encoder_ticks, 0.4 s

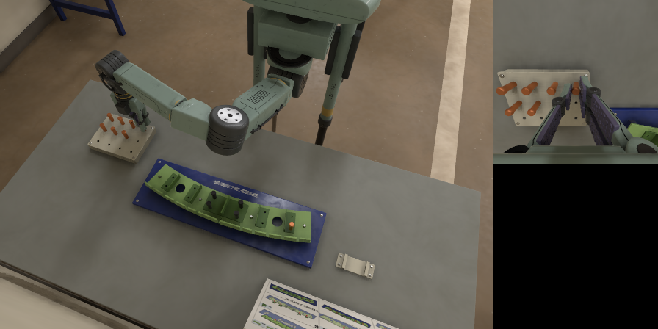R joints 4 110 84 102 69 91 73, 486 -412 924, 0 0 -100, 0 100 0, 13. Torso joints 603. Base. Camera 985 176 1823, -45 -20 -87, -36 93 -3
2093,3300,3005,3207,2834,3087,2877,13,603,0,0,2048

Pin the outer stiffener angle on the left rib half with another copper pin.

2092,3310,2993,3197,2823,3099,2882,9,603,0,0,2048
